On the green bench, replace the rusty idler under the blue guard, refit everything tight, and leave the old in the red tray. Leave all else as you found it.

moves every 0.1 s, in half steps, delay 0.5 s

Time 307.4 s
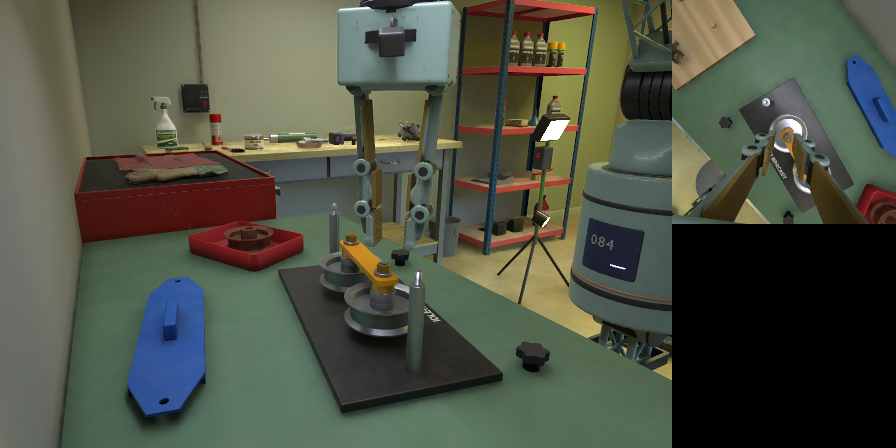C516 R519538379500600500407500536034e591378434

R568504413498482499500
R566506412499482497500
R566508412499482497500
R565510414496480498500
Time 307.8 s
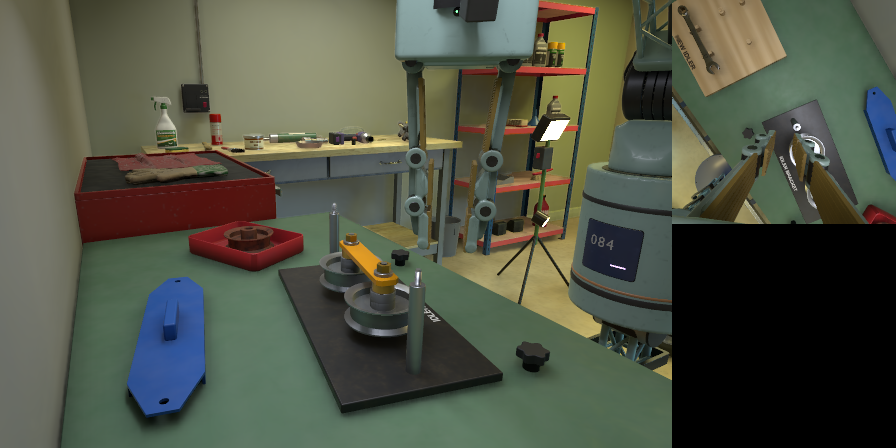C516 R530535364500600501403500525034e600377425

R567510415496480498500
R567512415496482498500
R566518412498482499500
R567520415498482499500
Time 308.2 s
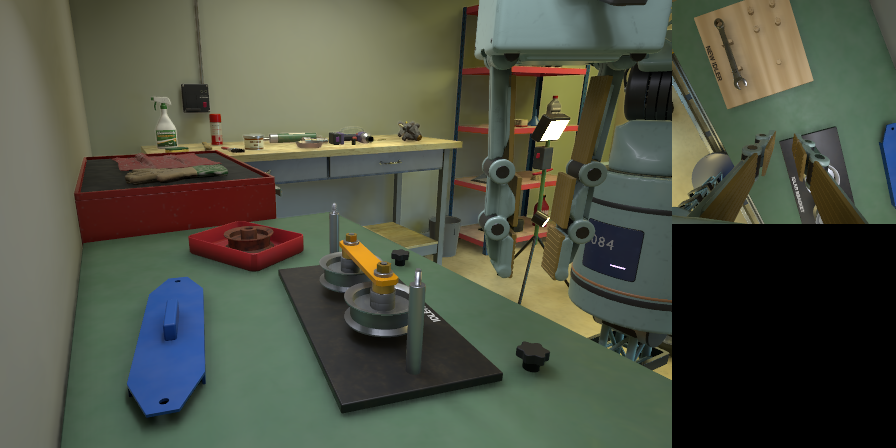C516 R546535344499600501400499510034e607379415

R565524414496482498500
R564532418496482498500
R560540421498482499500
R556552426498482499500
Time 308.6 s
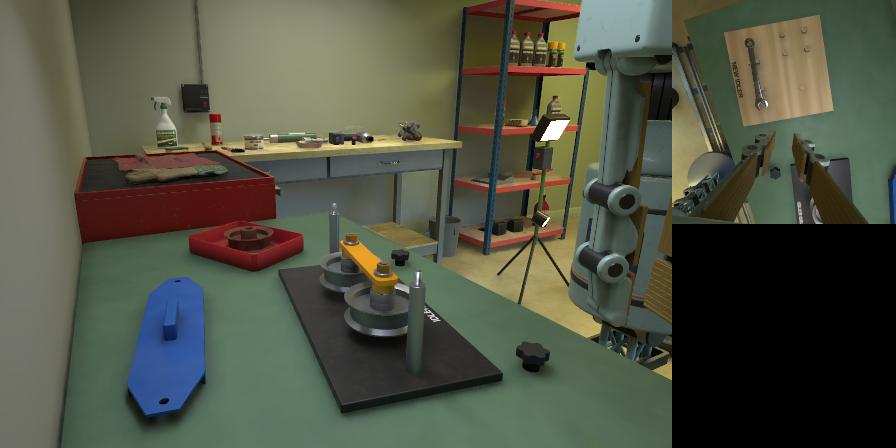C516 R560537326500600501400500496034e614384404

R548564435496482498500
R533564457496484498500
R518558477496488498500
R505542493
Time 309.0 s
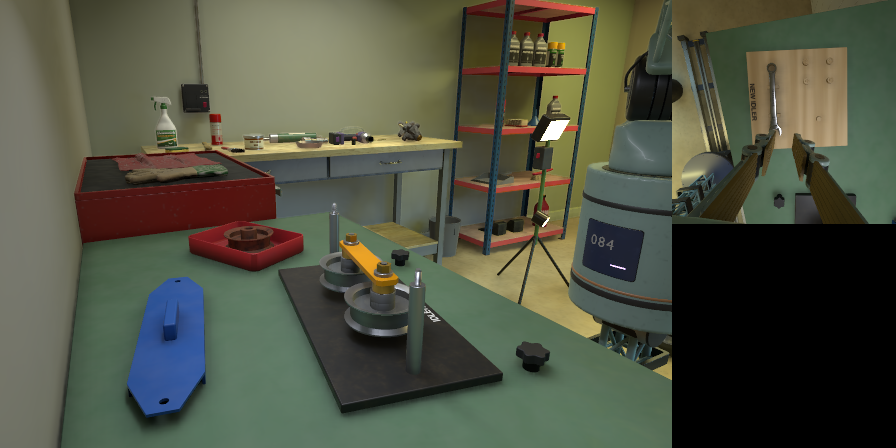C516 R572541310499600501401500485034e621391393

R500526500
R499512502
R499508502
hold
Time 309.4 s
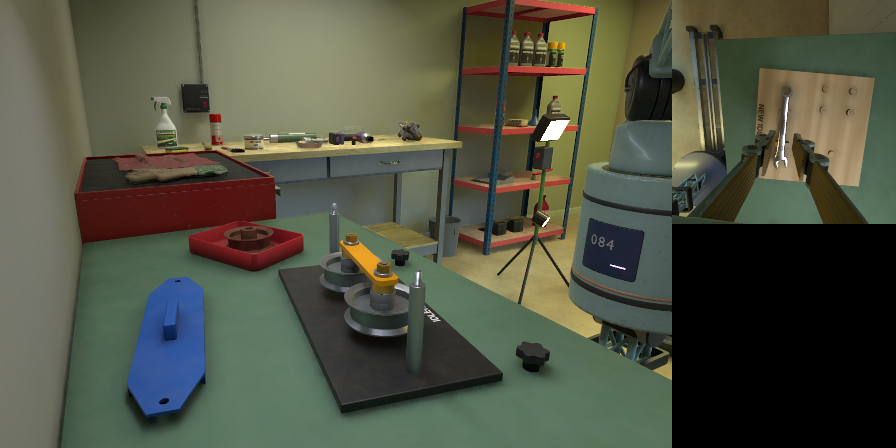C516 R583552296500600502404500472034e625401381

hold
hold
R499486502500492500494
R496470505500484500500
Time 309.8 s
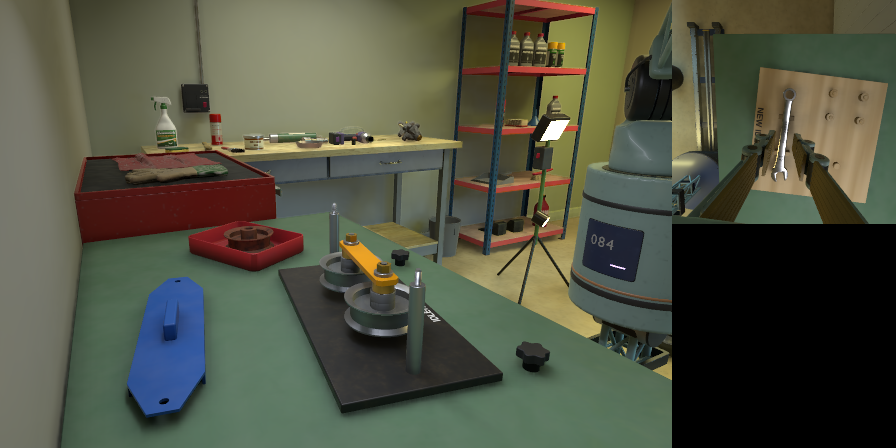C516 R585561294500600501405500468034e624405379

R487444516500476500500
R474430532500470500500
R458428554500466500500
R446436569500466500500
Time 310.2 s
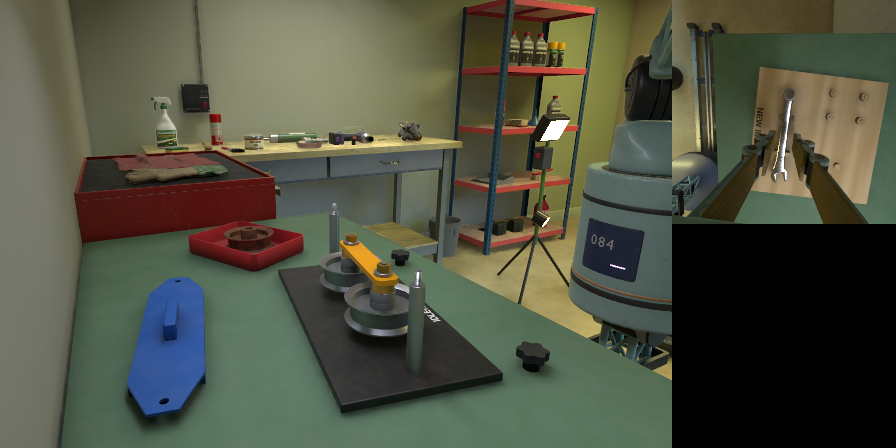C516 R584561294500600500405500468034e624405379

R439450581501466498500
R435458586503466499500
R431468589503466499500
R431476590504466500500
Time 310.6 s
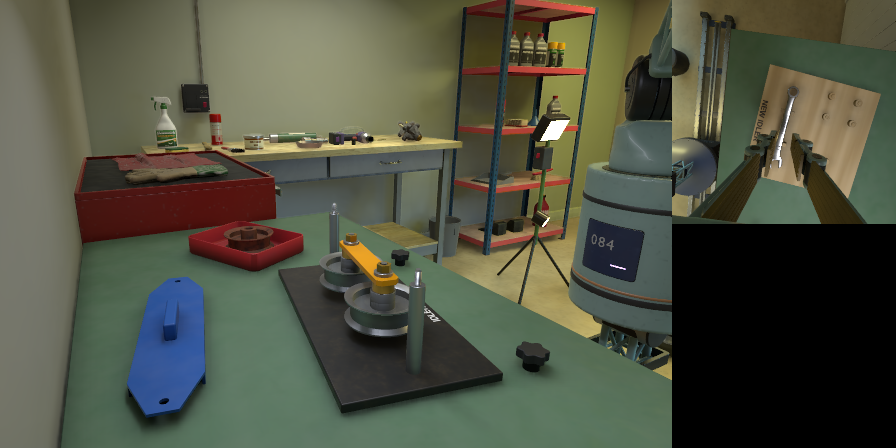C516 R582551297500600500412500453028e624398384

R430482592504466502500
R429484590504466502500
R431486590502466501500
R429490590502468501500
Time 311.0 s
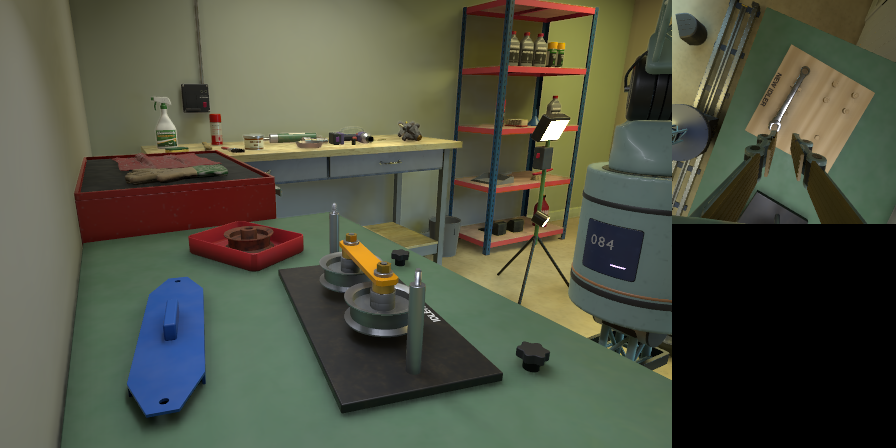C516 R570540313500600499426499433028e619387397

R430492592504468502500
R428494592504466502500
R428498592504466502500
R428498592504466502500
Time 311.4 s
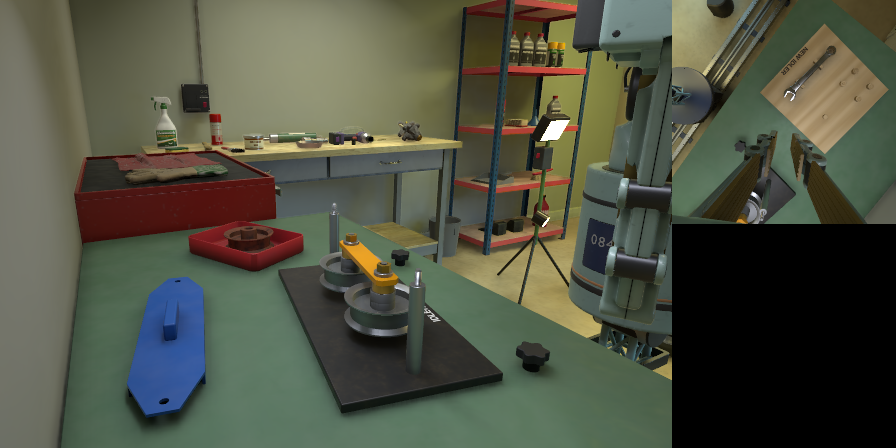C516 R557536330500600499443499418028e612381409

R430500592504466502500
R431508590504468502500
R434520588502468501500
R440534579502468501500
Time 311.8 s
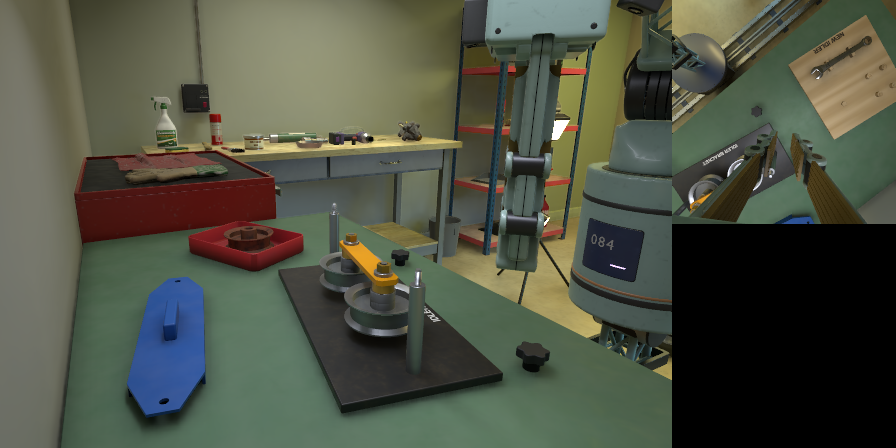C516 R540533351500600499468499405028e605377421

R455550557503474503500
R474558532503482503500
R490552513
R497538503
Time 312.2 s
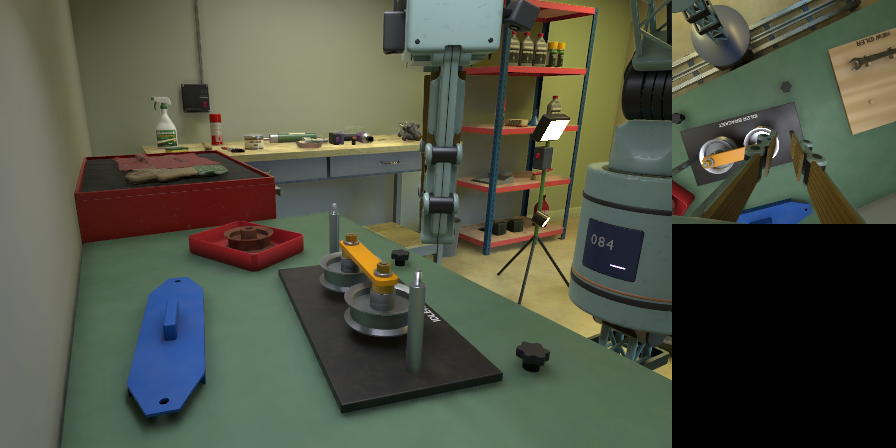C516 R527533368501600499489499401028e596376431

R503522499501500503500
R501514498
R501506498
hold
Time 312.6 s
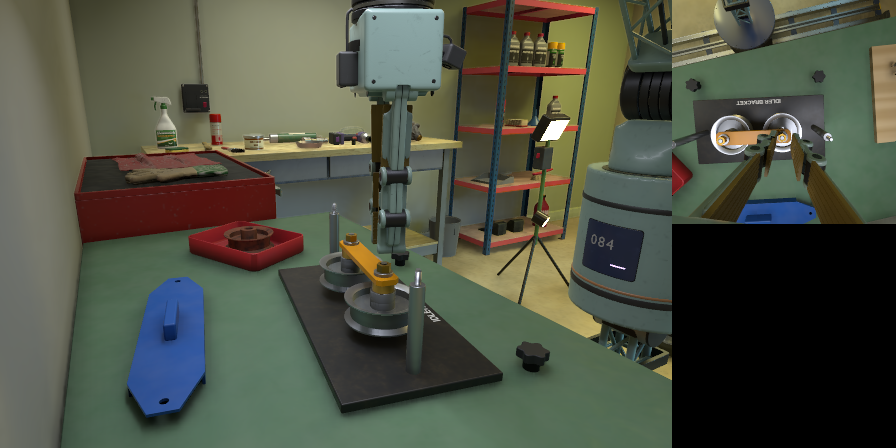C516 R516543383501600499511499401028e588380435

R500500500
R500500500500500500472
R500500500
hold
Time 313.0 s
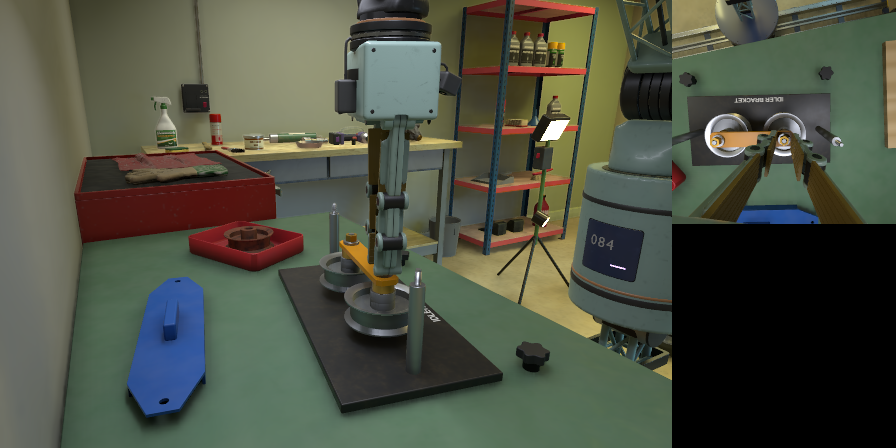C516 R516548383500600500512500401028e585383433

hold
hold
hold
hold
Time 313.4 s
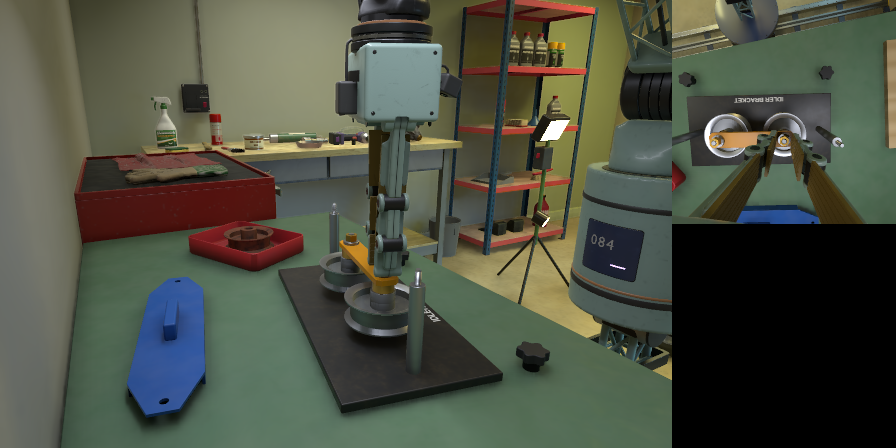C516 R516549383500600500512500401028e585383433

hold
R500500500500534500500
R500500500500566500500
R500500500500582500500
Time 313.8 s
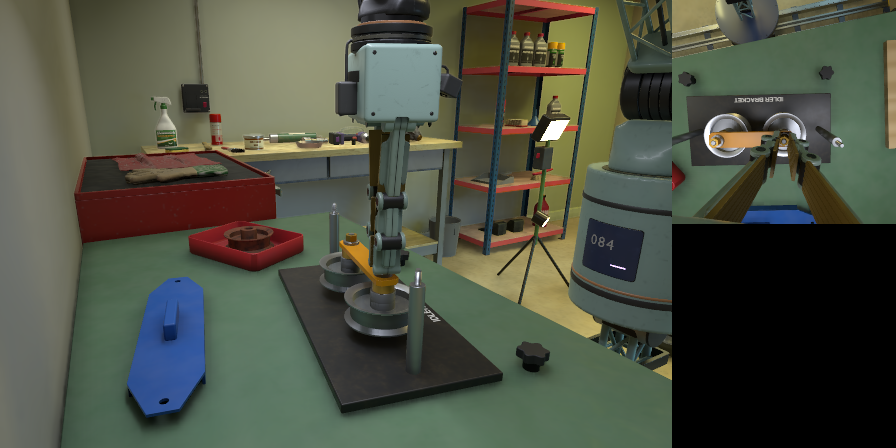C516 R516549383500600500512500401015e585383433

R500500500500584500500
R500500500500586500500
R500500500500582500500
R500500500500554500500
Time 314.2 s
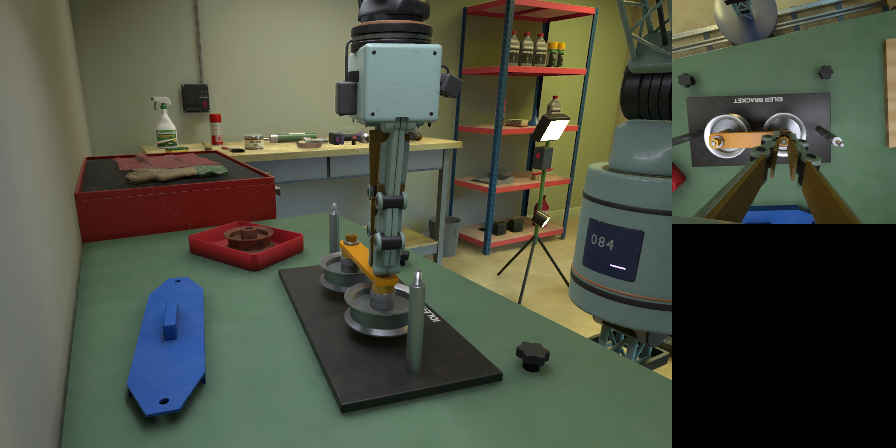C516 R516549383500600500505500400015e585383433

hold
R500500500500506500500
hold
hold
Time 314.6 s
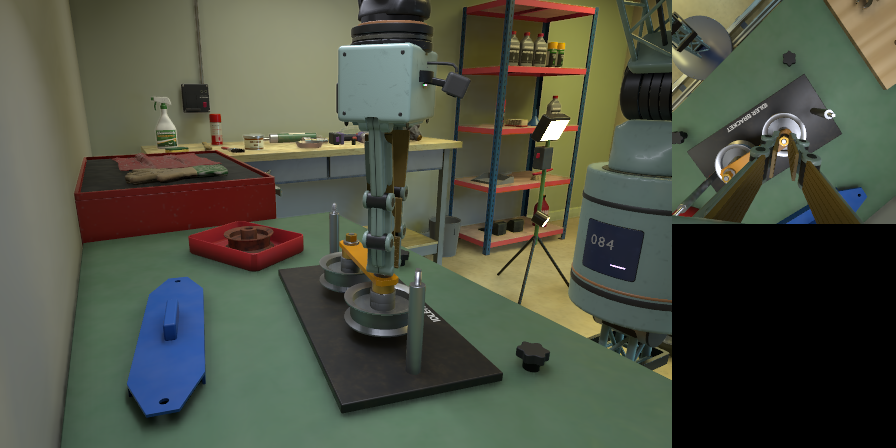C516 R516549383500600500451500413016e585383433

R500500500500502500510
R500500500500502500508
hold
hold
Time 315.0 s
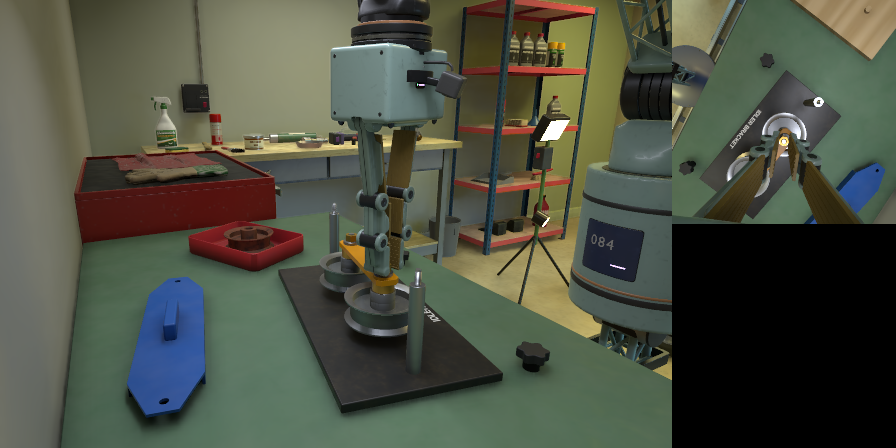C516 R516549383500600500433500426017e585383433

R500498500
R500488500
R499476502500498500503
R497468512500486500500
R492468525500468500500
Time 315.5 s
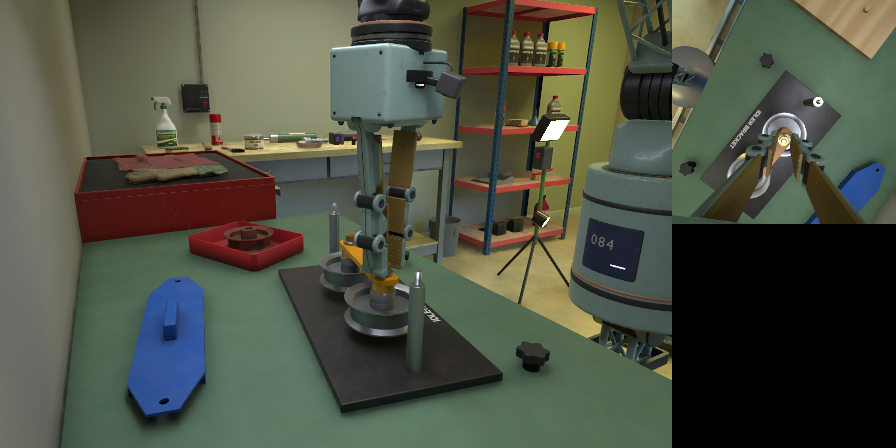C516 R516549383500600500432500427025e585383433

R487474549500450500500
R481482568500434500500
R476490581501428498500
R474498584501428498500
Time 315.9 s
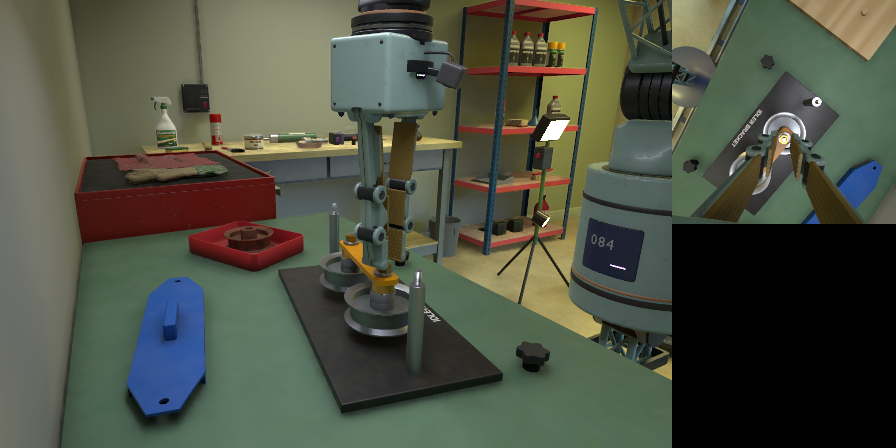C516 R516546384500600500433500426028e586382434

R475504583501428498500
R477508577502430501500
R483518558502442501500
R490524539502460501500
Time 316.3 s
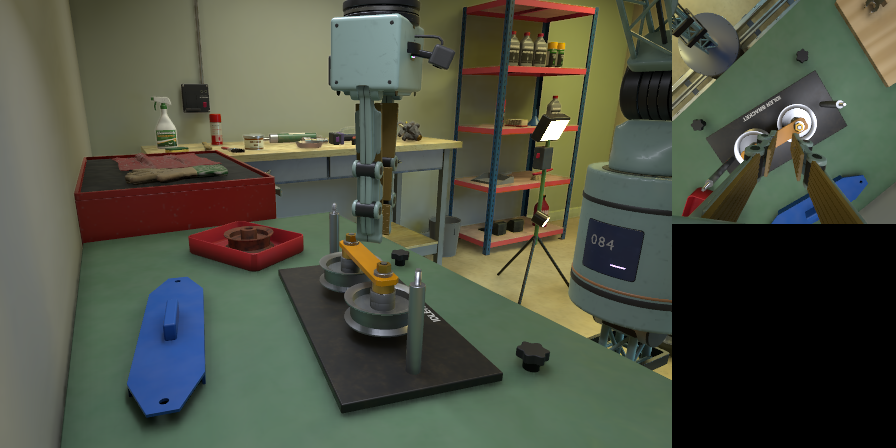C516 R512541395499600500467499406028e587378440

R494528519502480501500
R498528506
R500522500
R501516498502500501472
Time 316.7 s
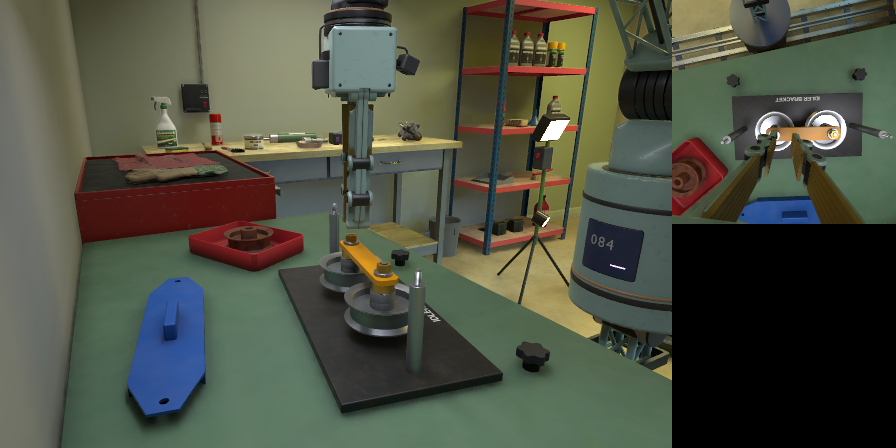C516 R507542411500600499517499401028e584376450

hold
hold
hold
hold
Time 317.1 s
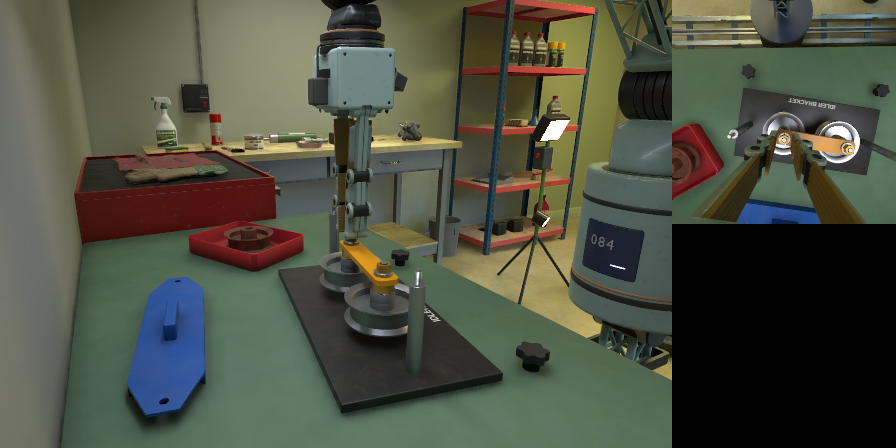C516 R506548415500600499530499405028e580378452

hold
hold
hold
R500500500500532500500
